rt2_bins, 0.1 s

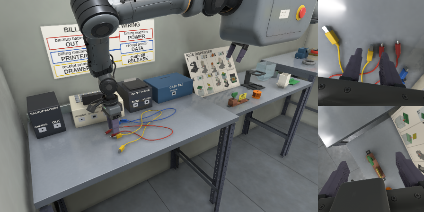R 300 -259 256, 11 33 -94, 94 -33 0, 94. L 278 515 61, 0 0 -100, 100 5 0, 35. Base. Camera -463 738 560, 75 -47 -46, -53 -85 -1

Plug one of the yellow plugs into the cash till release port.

0 128 128 128 128 128 128 0 128 128 128 128 128 128 205 128 128 128
